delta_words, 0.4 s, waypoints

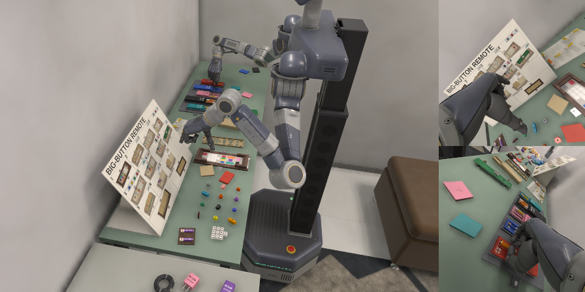R 15 890 1679, 0 100 0, -19 0 -98, 0, tips 18 36 106, 18 58 107, 7 43 70, -10 41 61, -22 40 55. L -60 711 878, -1 100 0, 96 1 -29, 72, tips 15 12 123, 15 -106 124, 6 -44 74, -10 -40 66, -22 -39 60. Base. Camera 915, 2 63 77, 100 -3 0

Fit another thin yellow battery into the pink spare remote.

R left 44 up 34 near 133 tipaway 1 cw 23 open 4t500497501i499503500m499501504r500499505l500499504 L right 1 near 2 tipaway 0t500500500i500499500m500500500r500500500l500500500 B500500500
